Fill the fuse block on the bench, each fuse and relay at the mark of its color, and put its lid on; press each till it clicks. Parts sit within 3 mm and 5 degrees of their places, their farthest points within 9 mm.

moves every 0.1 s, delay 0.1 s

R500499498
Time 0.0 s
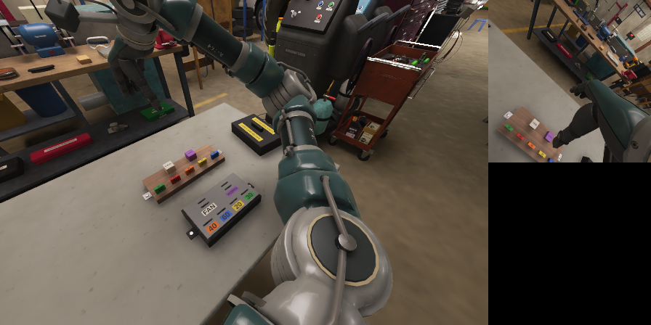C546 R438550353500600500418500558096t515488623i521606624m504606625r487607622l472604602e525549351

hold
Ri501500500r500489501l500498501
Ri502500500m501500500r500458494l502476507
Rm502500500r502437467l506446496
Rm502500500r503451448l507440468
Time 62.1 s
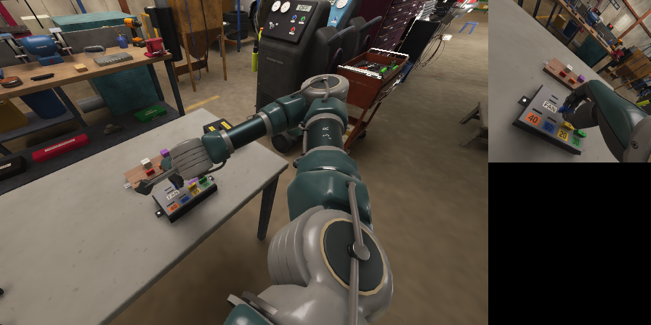C546 R448614337493599508430489571004t515538624i523557625m506557625r490541557l478541552e542550348

R501506496r500501499l500501499
hold
hold
R500500498
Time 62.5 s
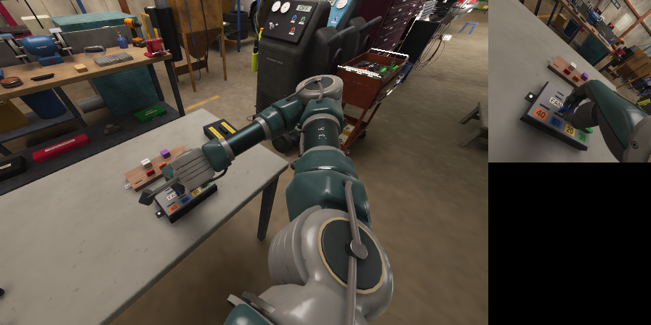C546 R448616335493599508430490571004t515538624i523557625m506557625r490542556l478542551e542550348

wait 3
R501501498500499500500
R501504498500496500500
R501509498500495501500
R500513498
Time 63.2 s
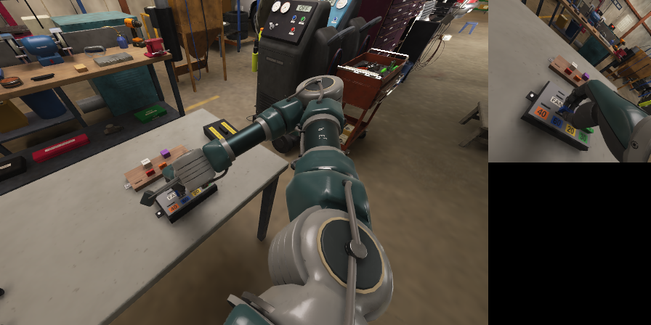C546 R448618335493599507428490568004t515538624i523557625m506557625r490542556l478542551e543551348

R500515498
R500515498t501520492i498489496r500501499
R501512499
Rt503521491i499490496
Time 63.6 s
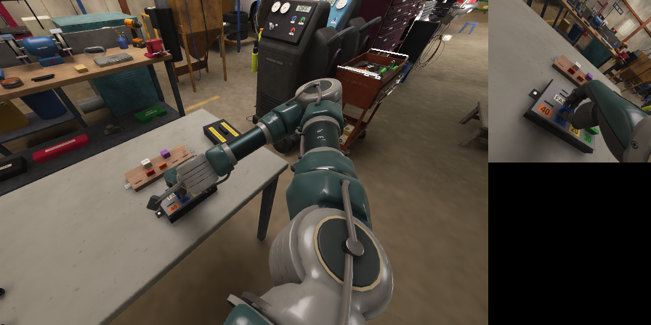C546 R447621335491599508427488567003t515539624i523557625m506556625r490543556l478542551e542553349

R501510500
hold
hold
R500502499
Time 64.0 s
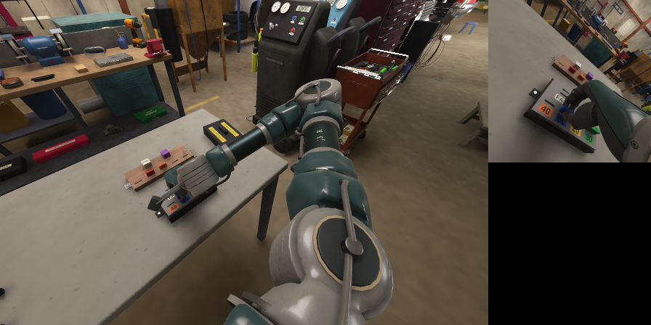C546 R448622335491599508427488567003t515539624i524557625m506556625r490543556l478542551e542553349

R501497499
R500497499
hold
R500497498500500500500
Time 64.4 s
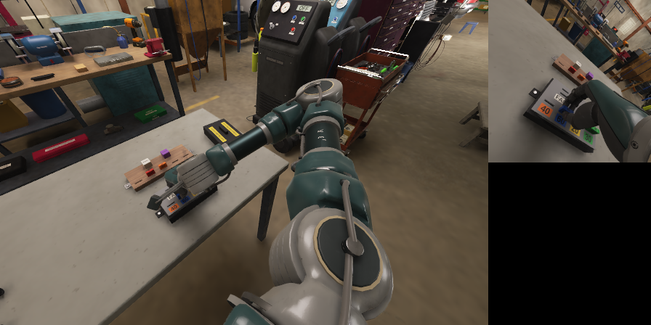C546 R448621335492599507427490567003t515538624i524557625m506556625r490543556l478542551e543552348

hold
R500498498
hold
hold
R500499498t501511497i499495499m500494498
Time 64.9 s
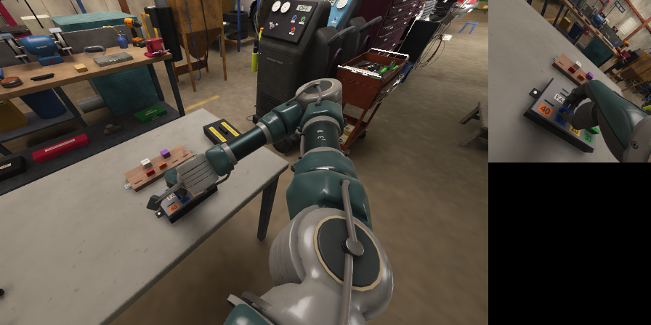C546 R448621334492599507427490567004t515538624i524558625m506557625r490543556l478542551e543552348

R500501499t500499500i500499500m500499500
Ri500501500m500501500
R501499498t500499500i500502500m500502500
R501491499t500499500i500503500m500503500
R498482501t500498500i500503500m500503500
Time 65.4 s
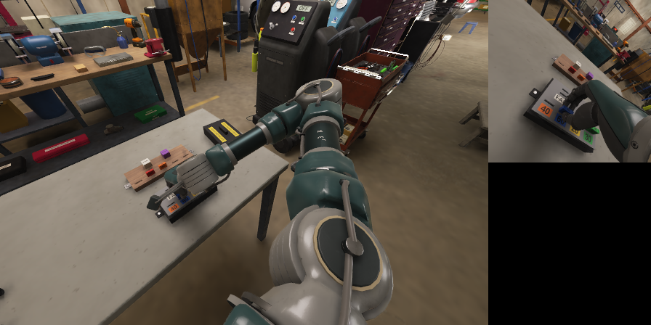C546 R448620335492599507427490567009t515536625i524560625m506559626r490543556l478542551e543552348

R489477512t500498500
R480480525t500497500i500500499m500502500r500499501l500499501
R472488534500501500500i500499500r500499502e484490503
R469495538500502500500i500500501r500500505l501498505
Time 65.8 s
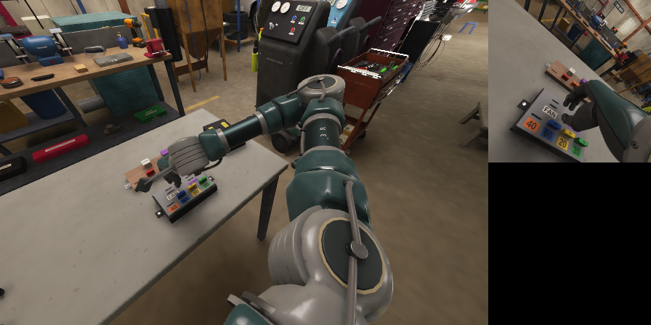C546 R441612344492600507427490568014t515533625i524561625m506562626r490542557l478541552e540549349

R468498539500503500500i500501501r500499504l501499503
R469500539500503500500r500499507l501499506
R469503539501503500500
R471508537r500499504l500499504
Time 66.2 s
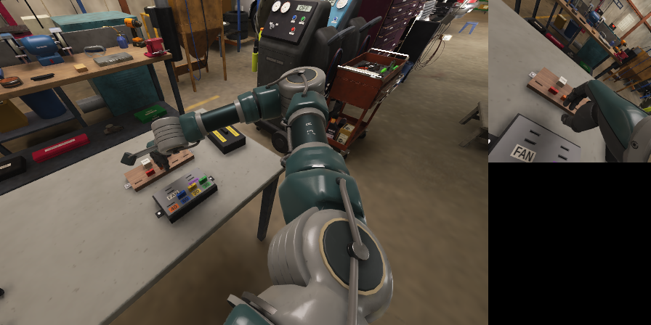C546 R427613361494600506430491571015t515532625i524562626m506562626r490541564l479539558e528547350

R477518530500501501500
R484527521500501501500e478506501
R492528510e485509501
R498521502e492509500
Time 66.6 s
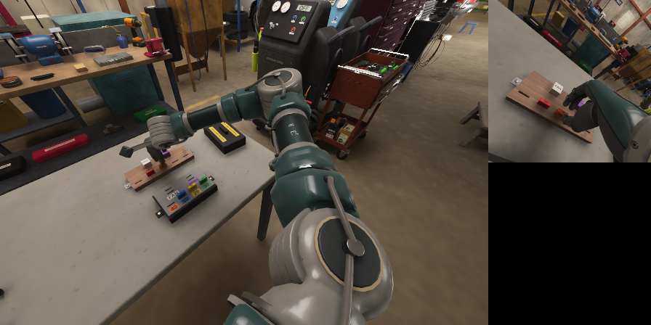C546 R420622371493600506431491572015t515532625i524562626m506562626r490540566l478539560e519550351

R501513498
R501506498
hold
hold
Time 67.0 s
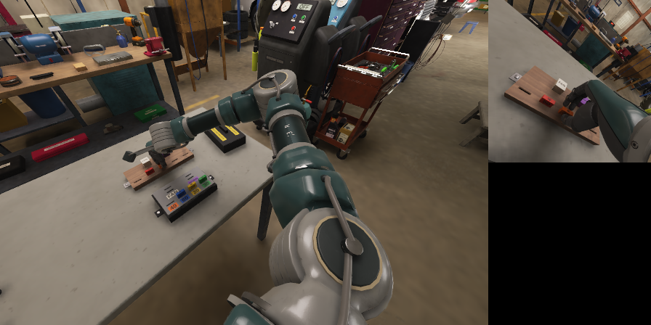C546 R420624371493600507431490572015t515532625i524562626m506562626r490540566l478539560e518549351

hold
Rt500503500i500496500m500496500
R500499498501499500500t500505500i500494500m500494500
Rt500505500i499493500m500494500
Rt500505500i499493500m500494500
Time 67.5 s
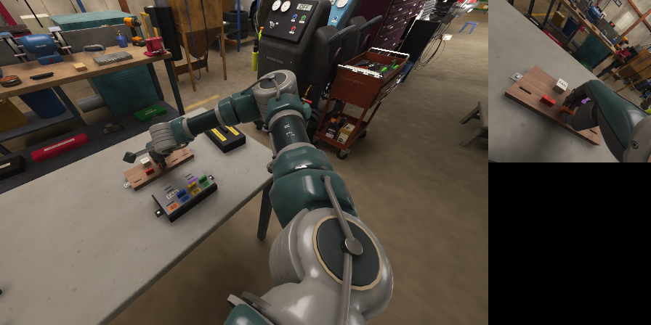C546 R420624371493599507430490571007t515535625i524557626m506557626r490540566l478539560e518549351

Rt500504499i499497499m500498499
R501498499t501513495i499494497m500495496r500501498l501501498
R501490499t502521492i498491496m500492495r500500497
R501479498t503522491i498490496m499490495r500500497l501500497
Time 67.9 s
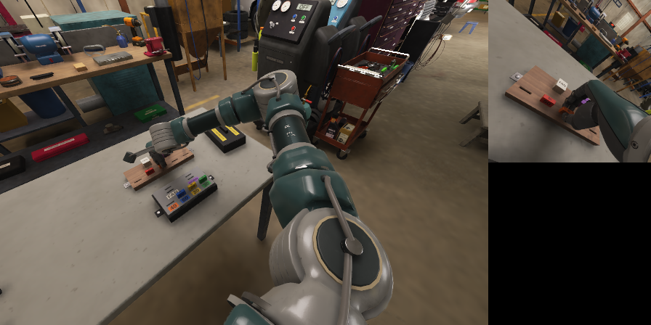C546 R420623371493599507430490571004t515537624i524556626m506556625r490540564l479540558e519549351

R503468492t502522491i498489495m499489495r500500497l501500497
R507464484r500500497
R514473470r500500497l500500498
R519485459r500500497l500500498
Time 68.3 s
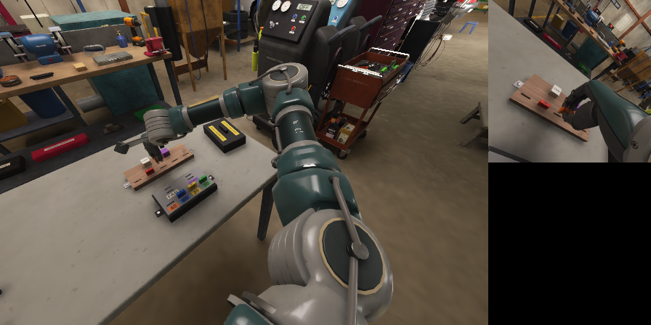C546 R423610365493599507430489571003t515537624i525555625m506556625r490540560l479540555e525545350

R522494453
R522498452i497490496r500501498l500501498e513499499
R522500452e509499499
R522501452e505499499
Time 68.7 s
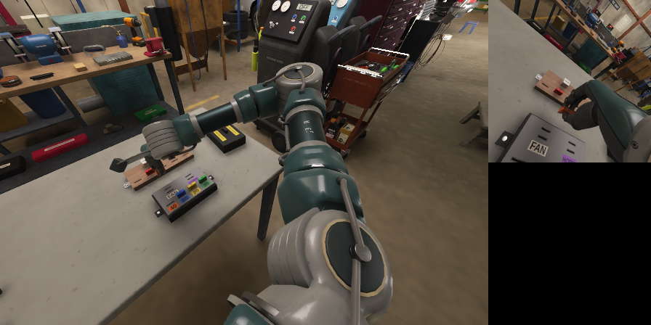C546 R432609345492599508431489571003t515537624i524555625m506556625r491541558l479540553e530545350

R521504455t503521492i497489496r499501499l500501499
R519507459
R514510471
R508512483r500501499l500501499
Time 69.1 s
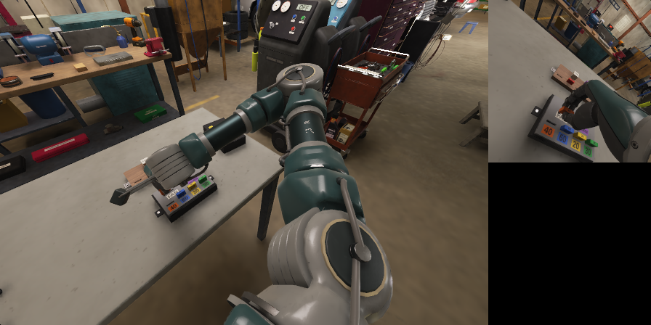C546 R440612329492599508431489571003t515537624i523556626m506556625r490542557l478541552e529546350

R503510492
R501506496499500499500
hold
hold
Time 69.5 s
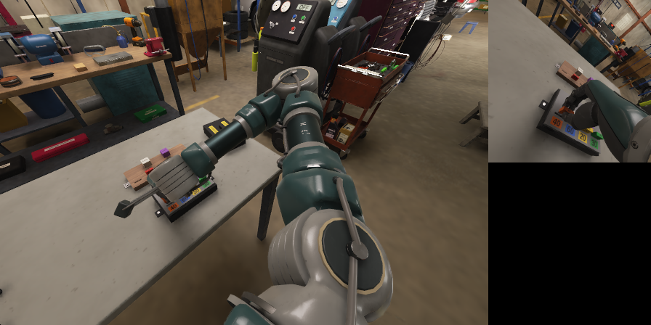C546 R441615328493600507430491571003t515537624i523556626m506556625r490542556l478542551e528547350

hold
R499501499
R499505498501500500500
R499510497
R500514498
R500515499
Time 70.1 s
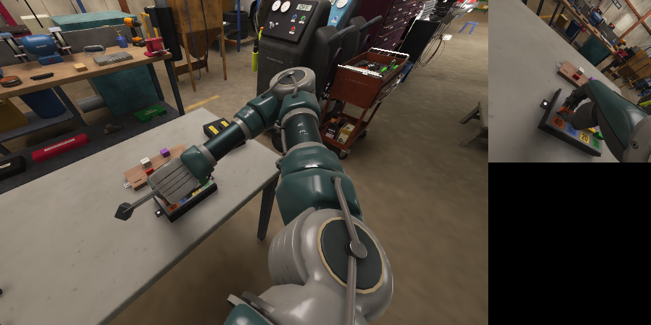C546 R440618327493599508430490571003t515537624i523556626m506556625r490542556l478542551e526548351

R501515499
R501513499
hold
hold
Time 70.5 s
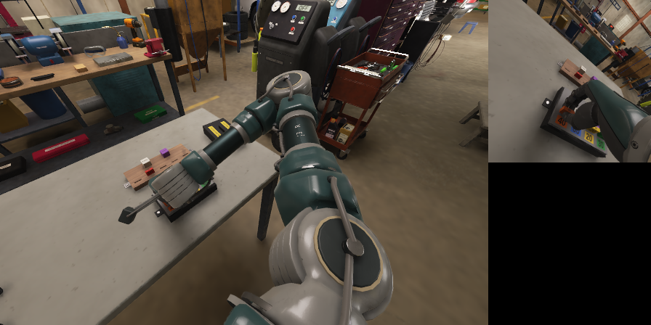C546 R439620328493599508430489571003t515537624i523555625m506555625r490542556l478542551e525550351

R501508499
hold
R501505499
R501500499
R501497499
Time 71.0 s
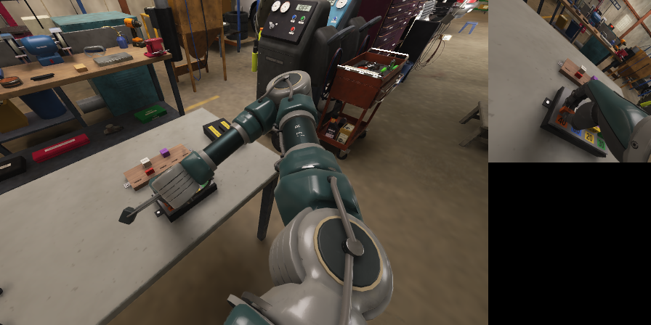C546 R440620328493599508430489571003t515537624i523555626m506555625r490542556l478542551e526549351

R501497499500500499500
hold
hold
hold
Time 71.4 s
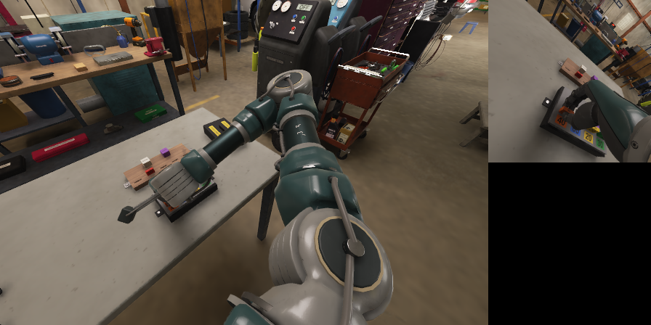C546 R440620327494600508430490571004t515537624i524556626m506556625r490542556l478542551e526549351

hold
R500500498t501511496i499494498m500495497
Rt499500500i500499500m500499500
R500500499t500499500i500501500m500501500
R500498499t500499500i500502500m500502500
R500489500t500499500i500502500m500502500
R499480503t500498500i500503500m500503500
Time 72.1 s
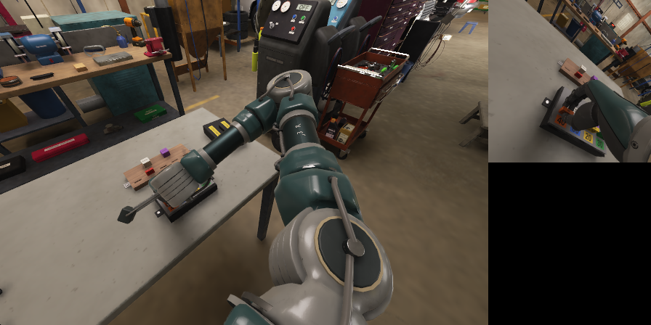C546 R440618328494600508430490571009t515534625i524558626m507558626r490542556l478542551e527549351

R493478518t500492500i500508500m500508500r500500503l501498502
R486482535t500487500i500513500m500513500r500499504l500499503
R482490547t500491500m500510500r500497504l501498505
R481496551r500499505l500499504e503497499
